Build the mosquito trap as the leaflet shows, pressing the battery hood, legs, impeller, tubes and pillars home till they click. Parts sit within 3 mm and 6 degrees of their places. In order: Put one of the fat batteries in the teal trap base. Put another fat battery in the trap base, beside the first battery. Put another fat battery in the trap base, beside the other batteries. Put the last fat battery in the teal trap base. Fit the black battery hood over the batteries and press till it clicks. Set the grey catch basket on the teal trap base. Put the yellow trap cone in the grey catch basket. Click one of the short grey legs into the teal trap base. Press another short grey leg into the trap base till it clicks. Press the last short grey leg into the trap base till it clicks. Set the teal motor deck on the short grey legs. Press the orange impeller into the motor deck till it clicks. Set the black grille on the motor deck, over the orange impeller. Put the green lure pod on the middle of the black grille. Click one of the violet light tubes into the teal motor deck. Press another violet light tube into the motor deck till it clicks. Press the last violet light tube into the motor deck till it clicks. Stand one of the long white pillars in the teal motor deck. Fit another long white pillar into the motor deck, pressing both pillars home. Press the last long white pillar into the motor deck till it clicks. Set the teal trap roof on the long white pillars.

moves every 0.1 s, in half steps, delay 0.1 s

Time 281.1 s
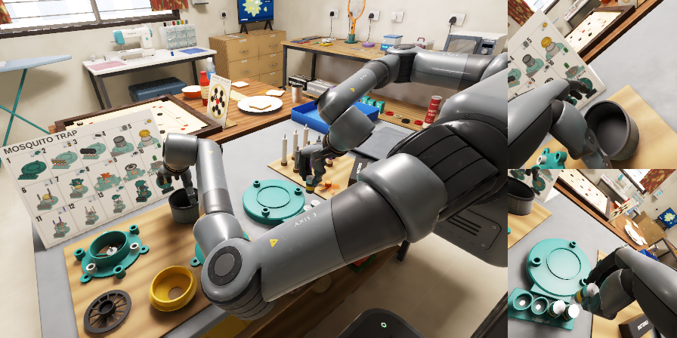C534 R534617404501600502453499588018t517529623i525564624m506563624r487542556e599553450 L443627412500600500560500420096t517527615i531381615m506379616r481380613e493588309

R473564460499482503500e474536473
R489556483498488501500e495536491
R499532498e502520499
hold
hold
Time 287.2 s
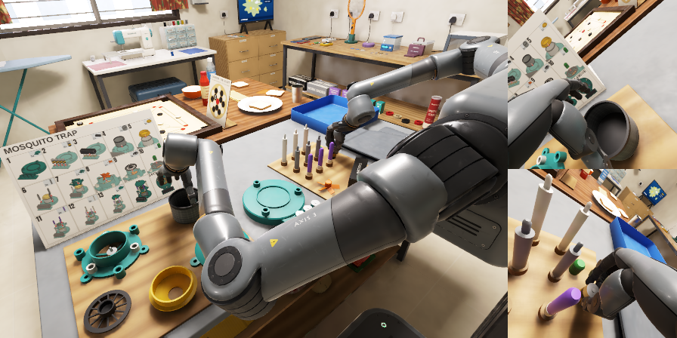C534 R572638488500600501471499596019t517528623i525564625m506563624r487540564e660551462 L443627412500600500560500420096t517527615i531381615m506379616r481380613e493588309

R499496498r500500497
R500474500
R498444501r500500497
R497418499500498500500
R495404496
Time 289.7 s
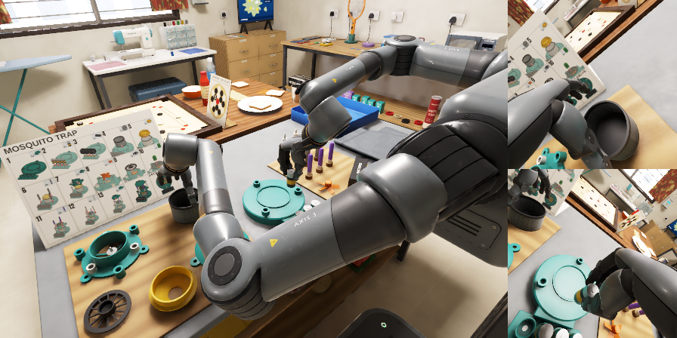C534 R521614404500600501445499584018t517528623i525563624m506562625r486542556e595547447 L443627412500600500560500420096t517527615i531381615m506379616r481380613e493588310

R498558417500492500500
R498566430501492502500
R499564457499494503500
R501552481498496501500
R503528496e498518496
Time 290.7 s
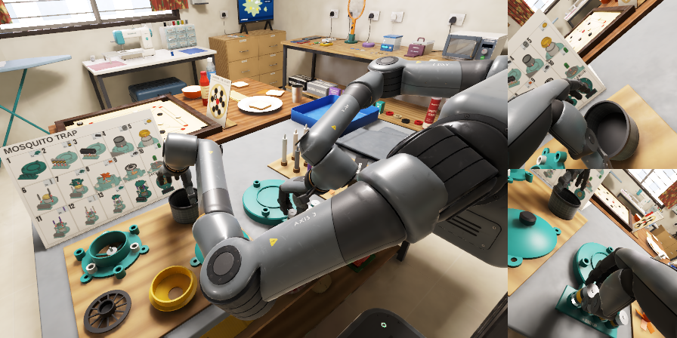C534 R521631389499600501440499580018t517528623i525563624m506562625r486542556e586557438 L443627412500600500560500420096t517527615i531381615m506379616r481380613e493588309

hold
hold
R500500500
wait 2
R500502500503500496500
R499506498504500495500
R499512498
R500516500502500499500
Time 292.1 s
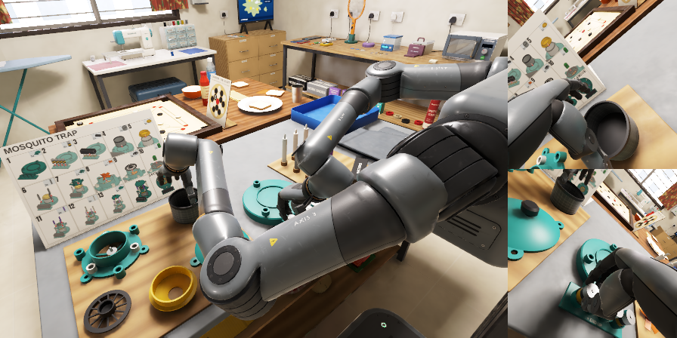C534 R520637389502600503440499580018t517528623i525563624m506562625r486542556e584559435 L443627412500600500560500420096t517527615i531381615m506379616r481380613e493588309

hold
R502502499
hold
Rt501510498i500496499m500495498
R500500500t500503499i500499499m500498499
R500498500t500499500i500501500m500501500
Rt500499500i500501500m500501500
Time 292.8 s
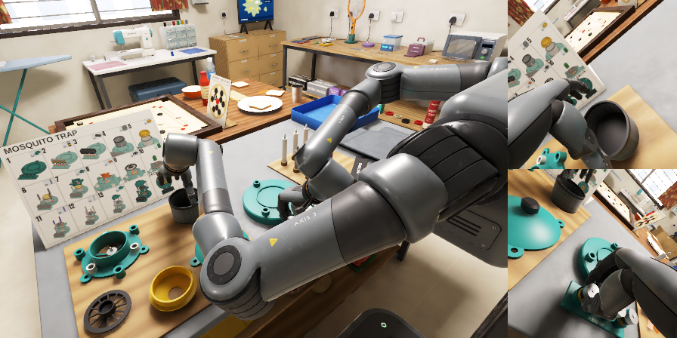C534 R520638389502600503440499580020t516527623i525564624m506562625r486542556e584560435 L443627412500600500560500420096t517527615i531381615m506379616r481380613e493588309

Rt500498500i500502500m500502500
R500498500t500498500i500502500m500502500
R501492502t500494500i501506500m500507500r500499502
R503472501500498500500t500490500i501511500m500513500r500499505
R507450505500496500500t501485500i501515500m500517500r500500506
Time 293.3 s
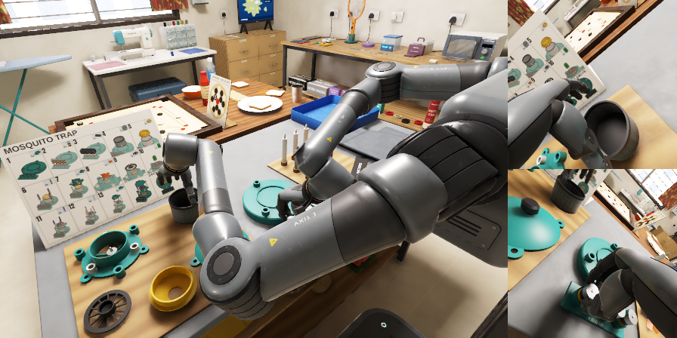C534 R520637389502600503440498580030t516522623i526569625m506568625r487542557e585558436 L443627412500600500560500420096t517527615i531381615m506379616r481380613e493588309

R528444526500492500500t501485500i501516500m500516500r500499506
R550448550500486500500t500491500r500499505e557462567
R567460564497484499500t500496500r500499504e578466576
R575472573497484499500e593468574
R577480574500486500500
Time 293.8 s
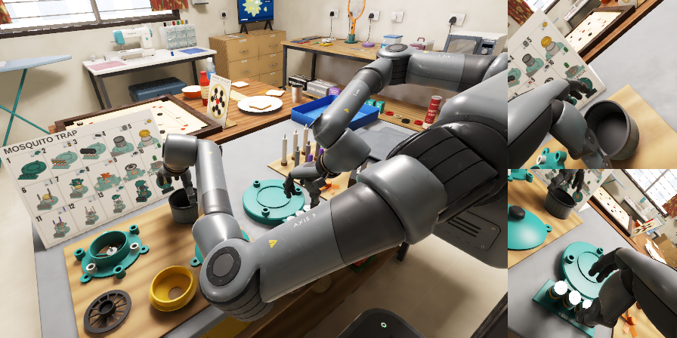C534 R530624398501600503433499574063t517507623i527586625m506586625r487540565e596550448 L443627412500600500560500420096t517527615i531381615m506379616r481380613e493588309

R579486573500486500500r500500501 L502500499
R576490572499486498500
R577494574499486498500
R577498574497486499500
R577500574498488501500
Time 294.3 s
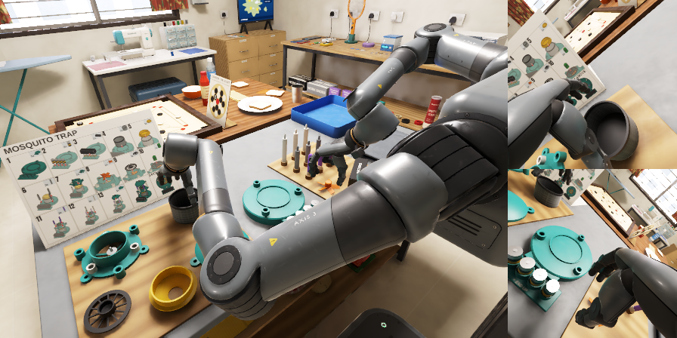C534 R553621420500600502422499563063t517507623i527587625m506586625r487540567e635540463 L443627412500600500560500420096t517527615i531381615m506379616r481380613e493588309

R578502576500488500500
R578506576499486498500 L499500498
R577510574497486499500
R576516575498486501500
R572526572500486500500
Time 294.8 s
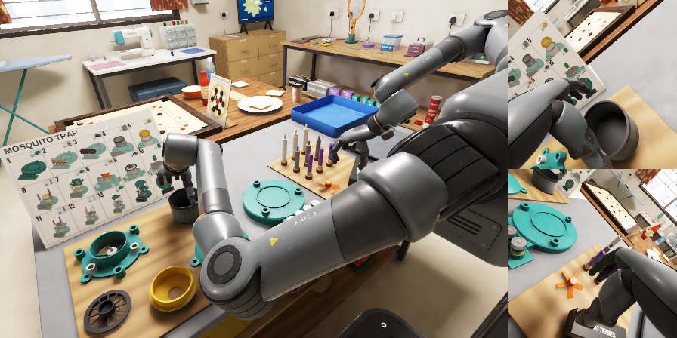C534 R574623440500600501415499552063t517507623i527587625m506586625r487540567e673534456 L443627412500600500560500420096t517527615i531381615m506379616r481380613e493588309

R565536564500484500500
R545544544500488500500
R523544521500492500500
R508528507
hold
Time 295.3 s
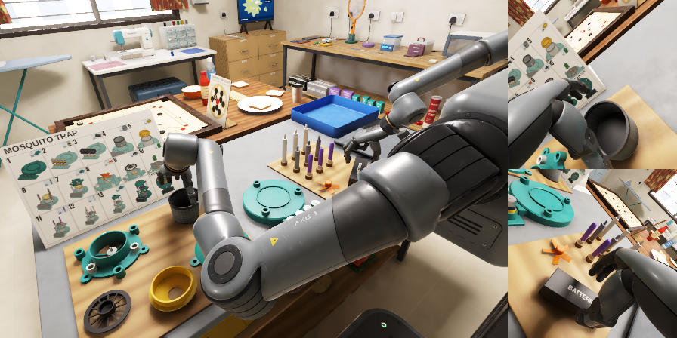C534 R586632452499600501410499543063t517507623i527587625m506586625r487540567e682536451 L443626412500600500560500420096t517527615i531381615m506379616r481380613e493588309

hold
R499500498
hold
hold
R500514500t500503500i500497500m500497500
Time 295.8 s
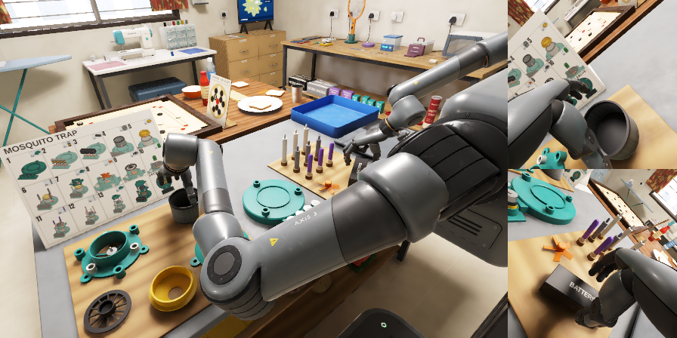C534 R586633452499600501409499542063t517507623i527587625m506586625r487540567e682536451 L443627411500600500560500420096t517527615i531381615m506379616r481380613e493588309

R500528500498500501500t500509500i499491500m500491500
R500532500t500512500i499488500m500488500
R501526502t500512500i499488500m500487500
R500514500t500510500i499489500m500492500
Rt500498500i500499500m500499499
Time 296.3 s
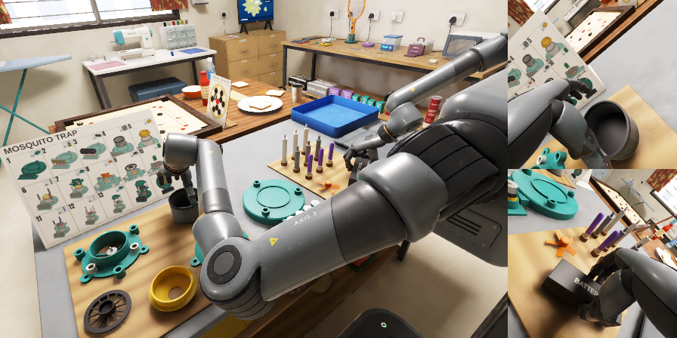C534 R586639453499600500409499542042t517517624i526575625m506575625r487540567e680539453 L443627412500600500560500420096t517527615i531381615m506379616r481380613e493588309

Rt501504499i500499499m500497498r500500499
R502504499t501511498i500496499m500495498r500500497
Rt502516497i500494499m500493498
Rr500500497
Rt501516497i499492499m500491498r500500497
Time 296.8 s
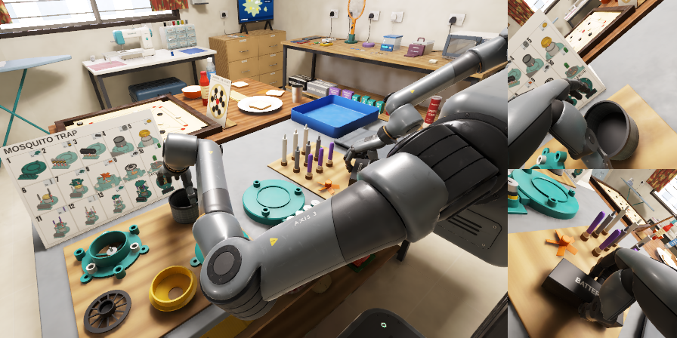C534 R586640452499600500409499542040t517518623i526574624m506574624r487540564e680539453 L443627411500600500560500420096t517527615i531381615m506379616r481380613e493588309

R500496500r500500497
R496476497500502500500r500500497
R490452490500504500500r500500497
R470438471500508500500
R451436452500512500500r500501497e461482517
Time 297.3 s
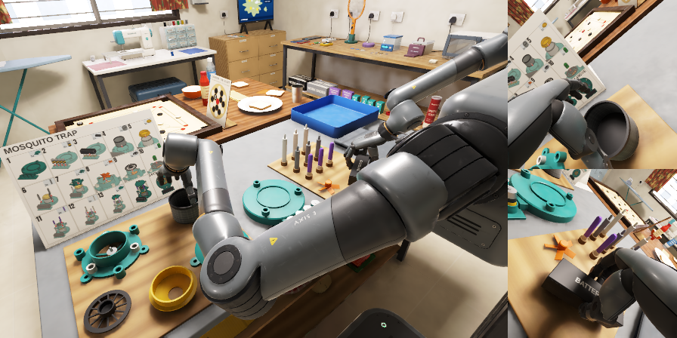C534 R585633451499600500410499545039t517518623i526573625m506573624r487540559e680537452 L443627412500600500560500420096t517527615i531381615m506379616r481380613e493588309

R437446439501514497500e430490534
R431456433501514497500e410500540
R429466429500514500500r500501499e394506540
R429472429500514500500e380508534
R426478429500514500500e370512526
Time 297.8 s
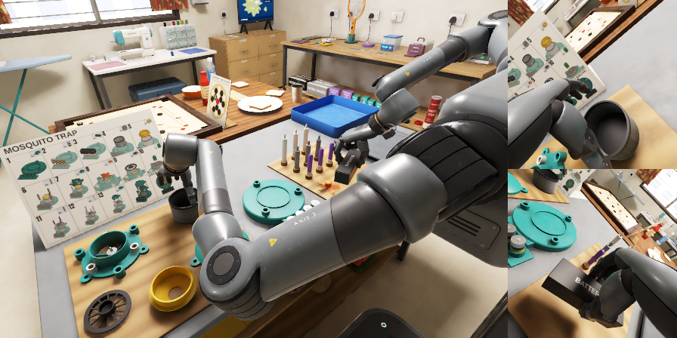C534 R567621433500600500417500556039t517518623i526573625m506573624r487542557e655536462 L443627412500600500560500420096t517527615i531381615m506379616r481380613e493588309

R425482427500512500500e367514512
R425488427501512502500e363516496
R425492427501514502500
R424498425500514500500
R424504425500512500500
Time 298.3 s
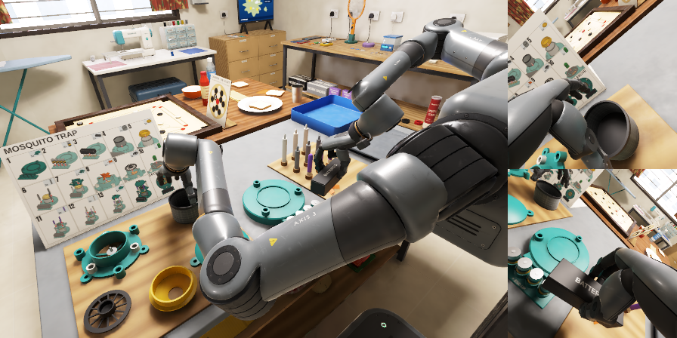C534 R547617414500600500425499566039t517518623i526573625m506573624r487542557e618541460 L443627411500600500560500420096t517527615i531381615m506379616r481380613e493588309

R428516428501514502500
R436526435501514502500
R457536455500512500500
R479540478500508500500
R493528492
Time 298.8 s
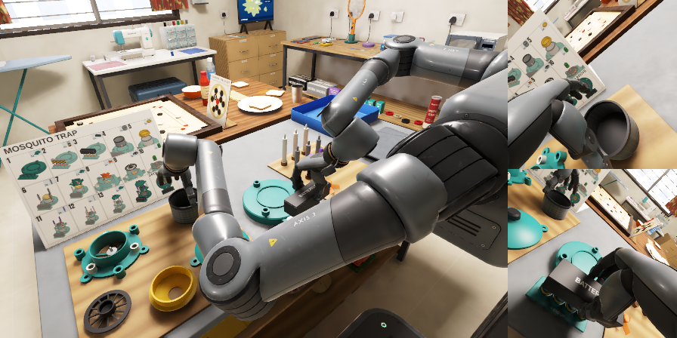C534 R531622398500600501433500575039t517518623i526573625m506573624r487542557e597547449 L443627411500600500560500420096t517527615i531381615m506379616r481380613e493588309

hold
L501500502
L500500500
R500500500501500502500
R501504502500500504500
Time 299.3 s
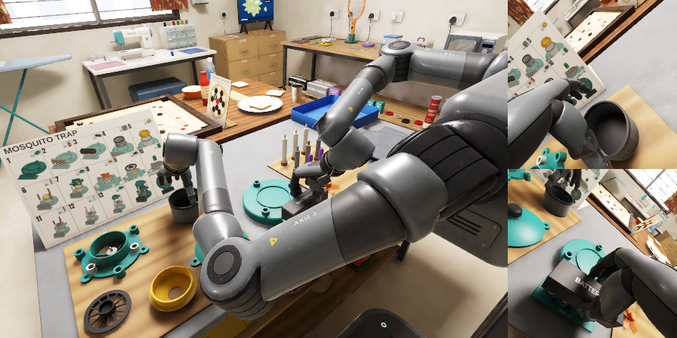C534 R530626397500600501434500576039t517518623i526573625m506573624r487542557e596550448 L443627412500600500560500420096t517527615i531381615m506379616r481380613e493588309

R501510502501500506500
R501518502
R502526499
R500530500
R500530500
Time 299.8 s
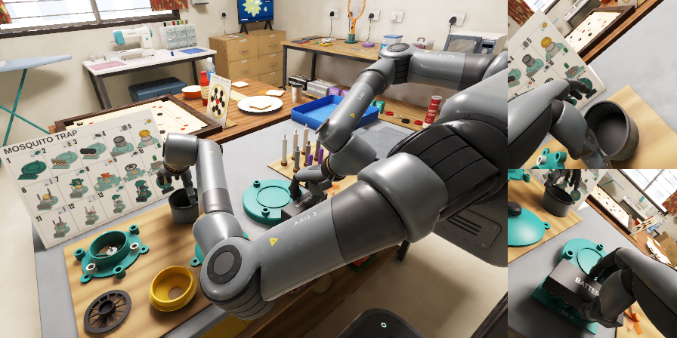C534 R530630397497600501435497576039t517518623i526573625m506573624r487542557e595551447 L443627412500600500560500420096t517527615i531381615m506379616r481380613e493588309

R502530499
R502526499
R501516502
hold
hold
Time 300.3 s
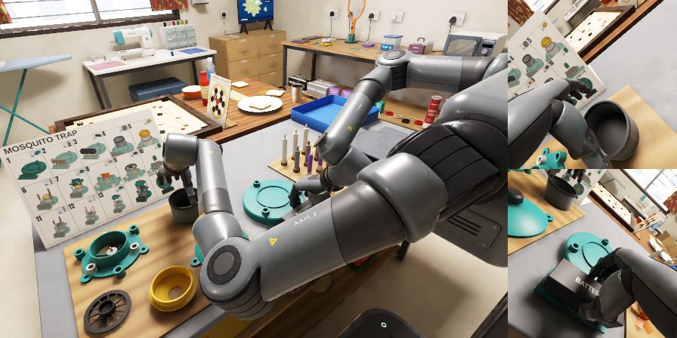C534 R530636397497600501435497576039t516518623i526573625m506573624r487542557e594555447 L443627412500600500560500420096t517527615i531381615m506379616r481380613e493588309

hold
R500512500t503525495i499488498m500488497
R500520500t504534491i499483496m500483495
R503526501t504534490r500501500 L500500500
R503532501t504535489i499482495m500481494
R501534502
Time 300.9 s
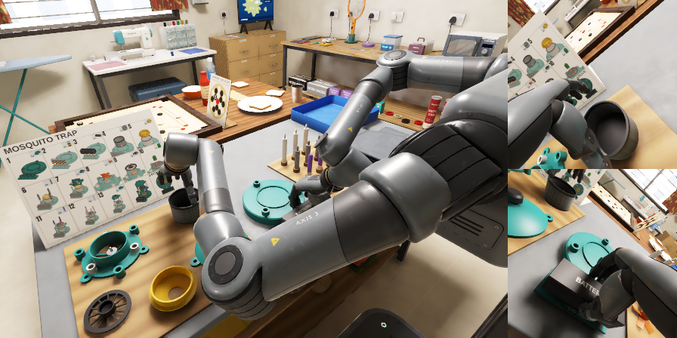C534 R530637397496600501435496576038t516519623i526573625m506573624r486542556e594555446 L443626411500600500560500420096t517527615i531381615m506379616r481380613e493588309

R501532502
R503532501
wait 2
R503520501
R503510501
R502502499
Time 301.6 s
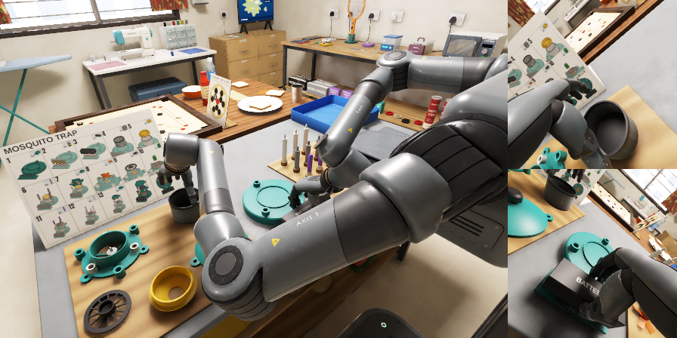C534 R530637398496600501435496576038t516518623i526572624m506572624r486543556e594555446 L443626411500600500560500420096t517527615i531381615m506379616r481380613e493588309

R502498499
R502498499
R502498499
Re503508501
R503498501 L501500502
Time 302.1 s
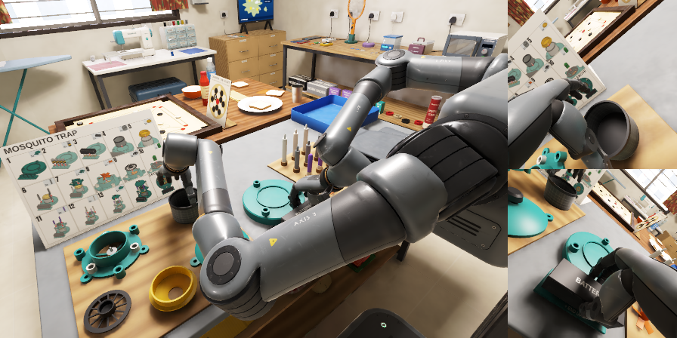C534 R530637398497600501435497576038t516518623i526572624m506572624r486543556e594555446 L443627411500600500560500420096t517527615i531381615m506379616r481380613e493588309

hold
Rt503527493i499487497m500486495 L503502501t500497501i500501501m500502502r500503502
Rt501509499i500495499m500495499 L506512503t500491504i499507505m500508506r501509506
R502500499t500499500i500501500m500501500 L510524506t500488506i499510507m500512508r501512507
Rt500499500i500501500m500501500 L507528505500502500500t500489505i499511507m500513506r501512506
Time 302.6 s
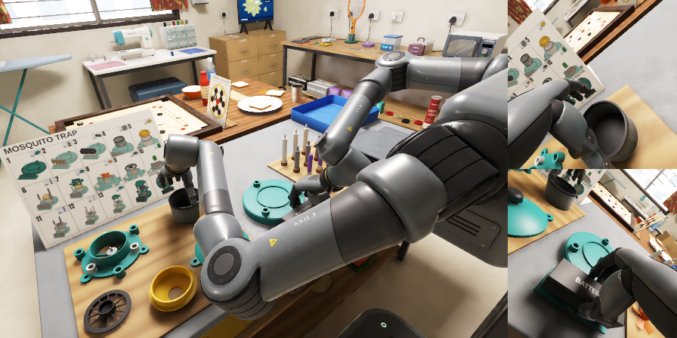C534 R530637398497600501435497576040t516517623i526573624m506573625r486543556e595556447 L444629412500600500560500420096t517520619i530386619m506386621r481387618e494589310

Rt500499500i500502500m500502500 L504524503t500494503i499512506m500513503r501512503
Rt500498500i500502500m500502500 L503514501t500496502i499514504m500512501r501511501
R500498500t500495500i500505500m500505500r500499502 L499506498t500493502i499511502m500506500r501506500
R500496500t500493500i501508500m500508500r500499505 Lt500498500i500502500m500501500r500505500
R500490500t500496500i501506500m500506500r500499505 Lt500494502
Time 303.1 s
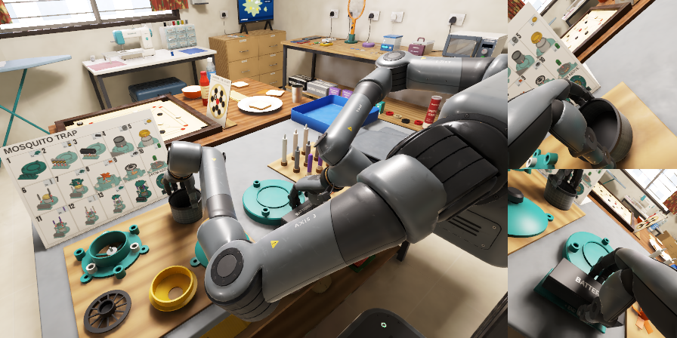C534 R530637397497600501435497576049t516513623i526578624m506578625r487542558e595556447 L444633413500600500559500419096t517514622i528401625m506399624r483401621e494590310

R501468502r500499505 Lt500490503i500501501m500502501
R503442505r500499505 L502496499i500503502m500503501
R511420519r500499504 L507474501500504500500i500505502m500505501r500501500
R519408535r500499503 L516450505500512500500
R530410550500502500500 L543436508500522500500
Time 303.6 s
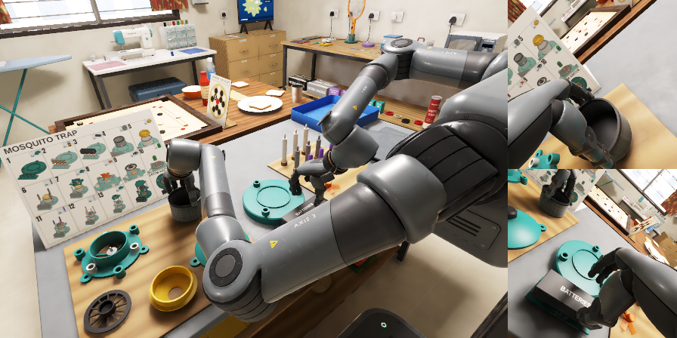C534 R532622400496600501435497576056t516510623i527583624m506583625r487541565e598549449 L445629413500600500557500418096t517511622i529398625m506398625r483404621e494589310

R538418561 L572438511500530500500
R543426570499502498500 L592448513500534500500
R543430574 L600462516500534500500
R545436578 L600472516500532500500
R546440580 L603478516499532498500
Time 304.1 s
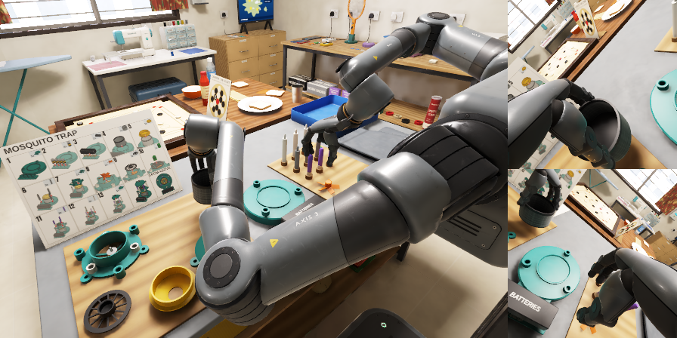C534 R543601418497600501436497576056t516510623i527583624m506583625r487540566e620535459 L467616416499600500532501405096t517512622i529399625m506398625r483404621e492585306

R549444580499502498500 L607486516499534498500
R551448584 L607492516502534499500
R552452586 L606500514501534497500
R550454587499502498500 L604506515499534498500
R551456588 L597518515500534500500
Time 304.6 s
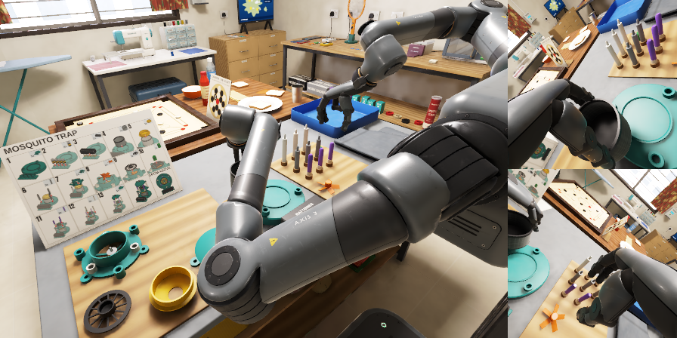C534 R556587441497600501436498577056t516510623i527583624m506583625r487540566e651529461 L495613420500600500501500400096t517512622i529399625m506398625r483404621e493586307

R551458588 L585532513500534500500
R551462588500502500500 L557540508499526498500
R552464590 L530542504501518497500
R555466591 L510528501
R555468591502502499500 L502510499500502500500
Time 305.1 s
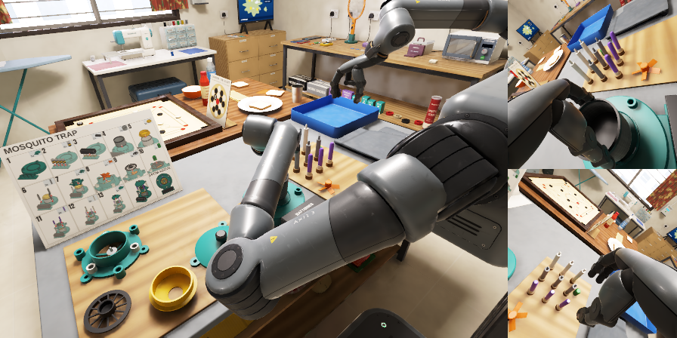C534 R571576465498600500437498578056t516510623i527583624m506583625r487540566e675528453 L512623422501600500477500403096t517512622i529399625m506398625r483404621e494591311

R556474593
R556480593499502498500
R554490589499502498500
R548502583
R534520557502502499500
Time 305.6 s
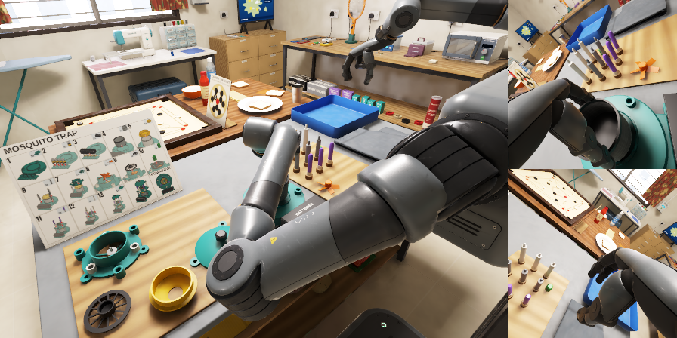C534 R587571492499600500438499579056t516510623i527583624m506583625r487540566e687529445 L511623422500600500477500403096t517512622i529399625m506398625r483404621e494591311

R518532529
R505524509
R501508502
hold
hold
hold
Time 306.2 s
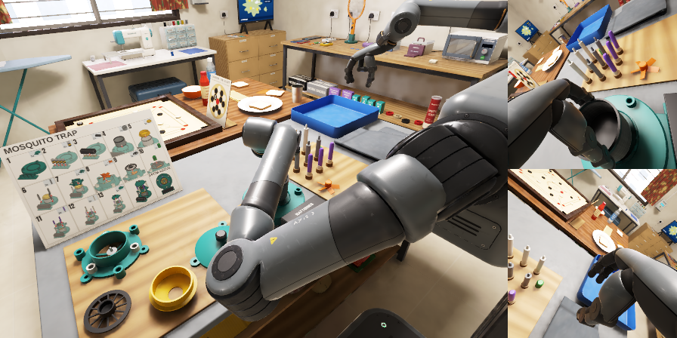C534 R589575496499600501439499579056t516510623i527583624m506583625r487540566e688530445 L511623422500600500477500403096t517512622i529399625m506398625r483404621e494591311

hold
L501502502500500496500
L503504501499500494500
L503506501499500494500
L503510501500500496500
L502516499
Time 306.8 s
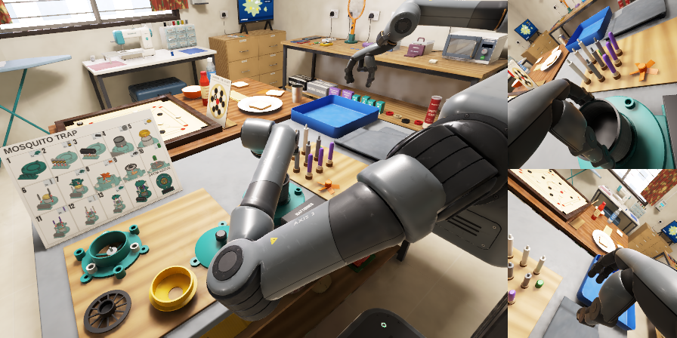C534 R589575496499600501439499579056t516510623i527583624m506583625r487540566e688530445 L512624422504600500477500403096t517512622i529399625m506398625r483404621e495591311

L500518500
L500512500
hold
hold
Lt500493502i500504501m500503500
L500500500t500498501i500501500m500501500
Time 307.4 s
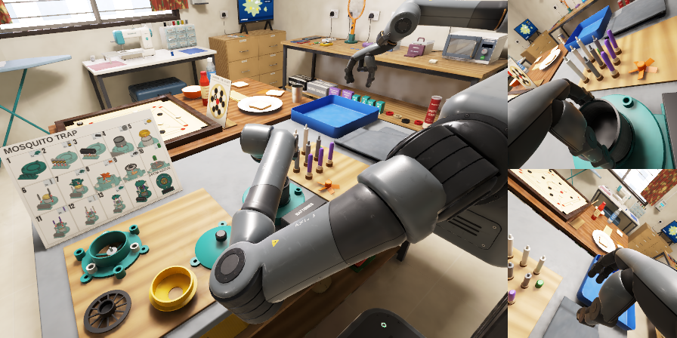C534 R589575496499600501439499579056t516510623i527583624m506583625r487540566e688530445 L512627422505600500477501403096t517513622i529399625m506398625r483404621e495593311

L500498500t500501500i500499500m500499500r500499500
Lm500498500r500498500
L499498498t500501499i500497499m500497500r500497500
L499492498t500502499i500497499m500497500r500497500
L499474498t500507496i501491496m500493498r499493500
L493454492t500509495i501487493m500488494r499485496
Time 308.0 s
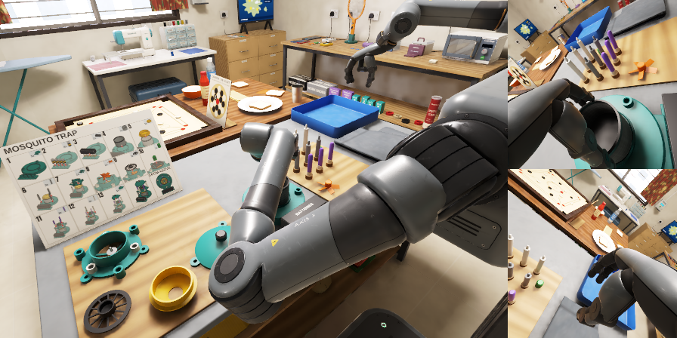C534 R589575496499600501439499579056t516510623i527583624m506583625r487540566e688530445 L512625422505600500477501403096t516515621i529398625m506395625r483401621e495592311

L476450470500504500500t500506497i501488494m500490495r498484495
L457456444500506500500t500502499i501493496
L443468426500504500500
L437478418500504500500r500499499
L435488415500506500500
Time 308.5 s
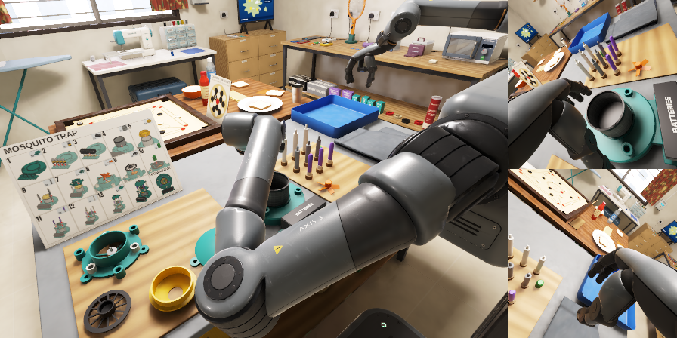C534 R589575496499600501439499579056t516510623i527583624m506583625r487540566e688530445 L502615409504600500473501404096t516522617i530385619m506384620r481384616e493584301

R500500500 L435494415501506502500
L435498415
L435500415498504501500
L435504415498504501500
R500500500 L435508415498504501500
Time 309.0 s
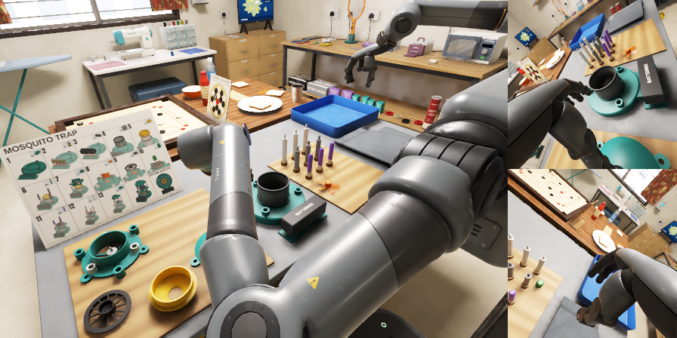C534 R589575496499600501439499579056t516510623i527583624m506583625r487540566e688530445 L483613384503600501469501405096t516522617i530385619m506384620r481384616e502575279

L434512413498504501500
R500500500 L434514413498504501500
L437516414498504501500
L437520414498504501500
L436526417498504501500
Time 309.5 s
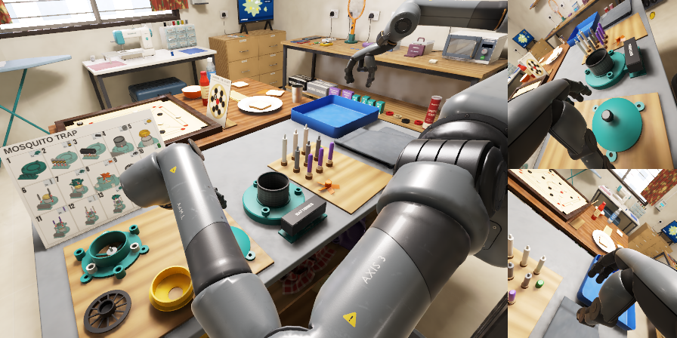C534 R589575496499600501439499579056t516510623i527583624m506583625r487540566e688530445 L467616364502600501465501406096t516522617i530385619m506384620r481384616e508577273

L438530417498506501500
L441540423
L449550432501504502500
L468552454499504503500
L486548478
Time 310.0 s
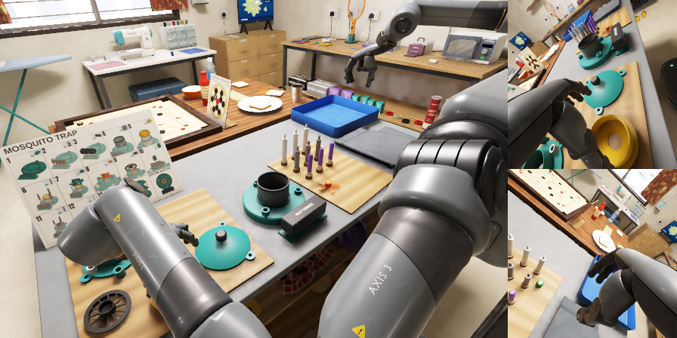C534 R589575496499600501439499579056t516510623i527583624m506583625r487540566e688530445 L452627344501600501461501408096t516522617i530385619m506384620r481384616e510580272

L494530494498502501500
hold
hold
hold
L503514501t501496502i499508504m500506503r501505503
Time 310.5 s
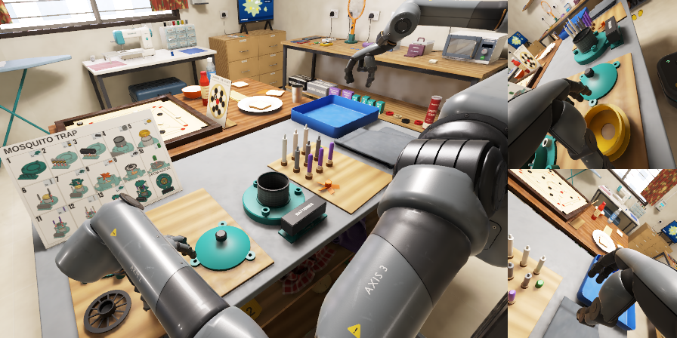C534 R589575496499600501439499579056t516510623i527583624m506583625r487540566e688530445 L450632342500600500460500408096t516522617i530385619m506384620r481384616e510582273

L504528503t501490505i499513506m500511505r501511505
L502530504i499514506m500512505r501511505
L501524502t500494503i499511503m500511503r501510503
L501514502i499508501m500510501r501510501
Lt499494502m500511500r501512500
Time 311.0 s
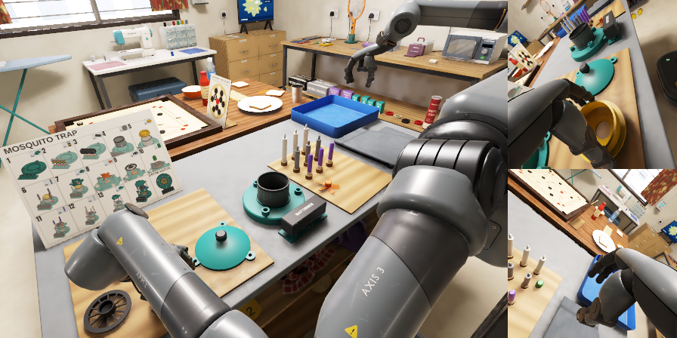C534 R589575496499600501439499579056t516510623i527583624m506583625r487540566e688530445 L451638343500600500460500408096t517513622i528401625m506398625r482397621e511584273

L500498500t500489502i500503500m500504500r500504500
Li500504500m500504500r500505500
Lt500502500m500499500
L500496500t500497501i500501500m500502500r500504500
L502474504t500491502i500502501m500502500e497486495
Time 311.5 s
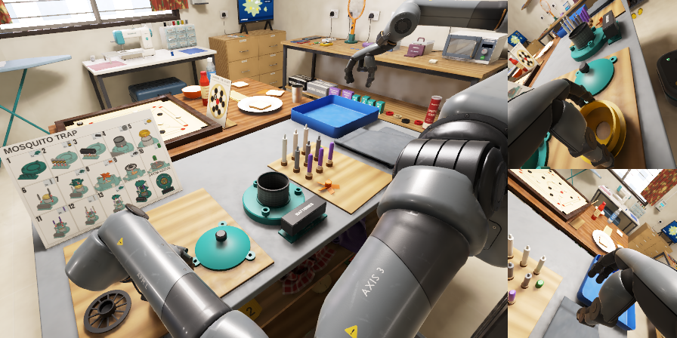C534 R589575496499600501439499579056t516510623i527583624m506583625r487540566e688530445 L451638343500600500460500408089t517510623i528406625m506403625r483408621e511584274

L509450511i500501501e497478490
L524436530t500492502e497478490
L540432551t500495501i500504500m500504500
L550438566
L554448573
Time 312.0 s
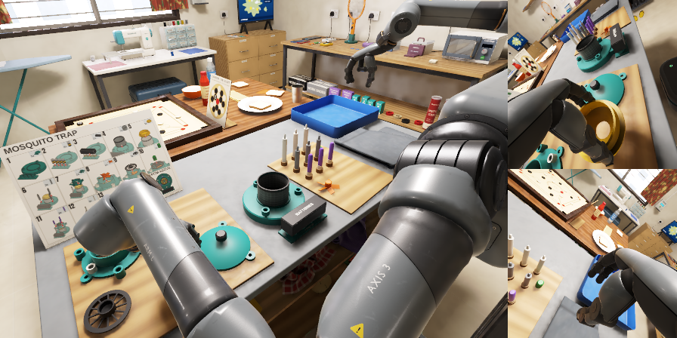C534 R589575496499600501439499579056t516510623i527583624m506583625r487540566e687530445 L457624351500600500460500408086t517506624i528405625m506403625r483409621e510580272

L556458577
L559464577
L561468581e479486516
L561472581e472482524
L561476581
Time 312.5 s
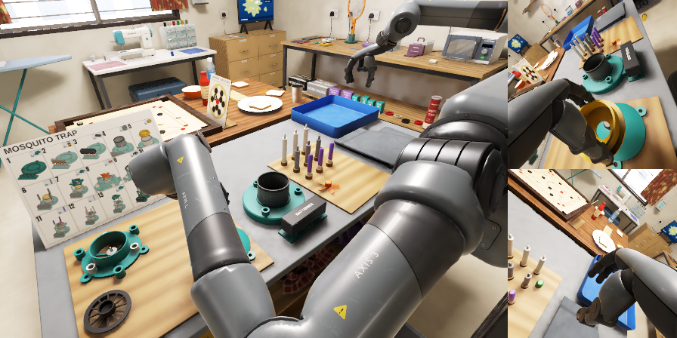C534 R589575496499600501439499579056t516510623i527583624m506583625r487540566e688530445 L475613374500600500460500408085t517506624i528405625m506403625r483409621e504576276

L562478583
L562480583
L563484582
L564488583
L562490584
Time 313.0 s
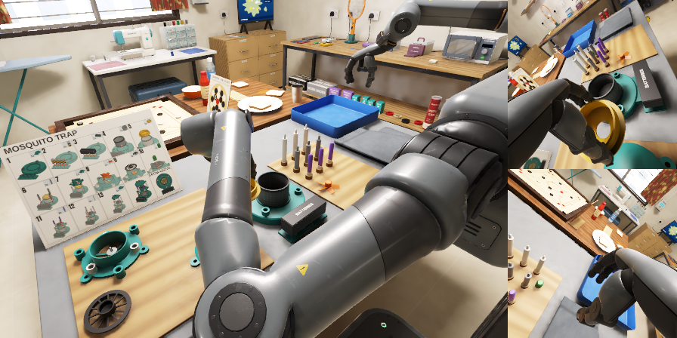C534 R589575496499600501439499579056t516510623i527583624m506583625r487540566e688530445 L491608394500600499460499408085t517506624i528405625m506403625r483409621e497574285

L563494586
L564500583
L562510583
L558520576
L541532553
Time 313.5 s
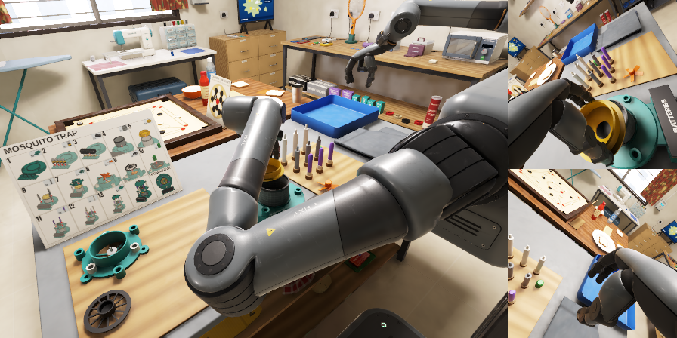C534 R589575496499600501439499579056t516510623i527583624m506583625r487540566e688530445 L508609416500600500460500408085t517506624i528405625m506403625r483409621e490579306

L523540529
L508528510
hold
hold
hold
